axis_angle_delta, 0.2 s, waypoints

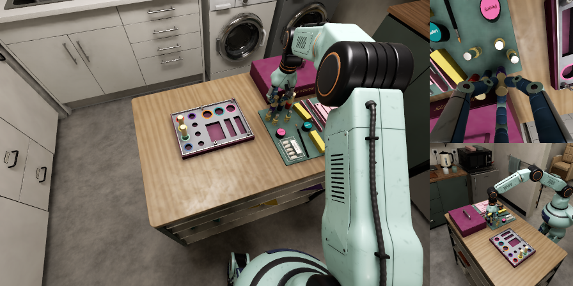R 648 41 89, 0 0 -100, 41 91 1, 15, tips 0 -15 146, 13 7 146, -14 9 146. Base. Head 7 59. Camera 37 218 700, 52 6 -85, 12 -99 0

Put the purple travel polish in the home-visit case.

position: -0.1 1.0 2.0; rotation: 0.78 0.62 0.06 0.2; gripper: 0.0; thumb: 0.0 1.4 -0.7; index: -1.8 -1.1 -1.1; middle: 1.8 -1.1 -1.1
base: 0.0 0.0 0.0
